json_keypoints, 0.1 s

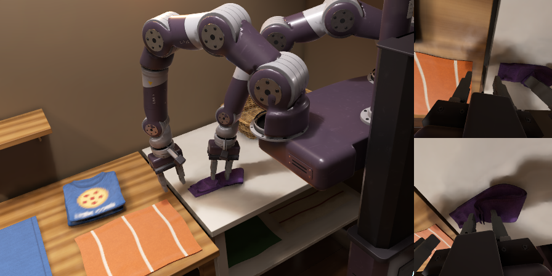R 369 193 38, 8 19 -98, -37 -91 -21, 36. L 386 352 70, 0 -8 -100, -4 -100 8, 50. Base. Camera -541 664 806, 77 -37 -52, -49 -87 -10
{"right": {"points": [360.3, 170.3, 155.9, 379.6, 218.7, 44.2, 359.0, 167.7, 32.7]}, "left": {"points": [385.4, 360.9, 189.4, 384.2, 317.1, 72.4, 387.1, 386.4, 67.1]}, "base": [0.0, 0.0, 0.000]}

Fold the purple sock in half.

{"right": {"points": [366.9, 185.5, 167.0, 386.9, 235.9, 55.8, 364.9, 181.3, 43.4]}, "left": {"points": [385.8, 361.4, 189.0, 384.5, 317.4, 72.0, 387.4, 386.7, 66.7]}}
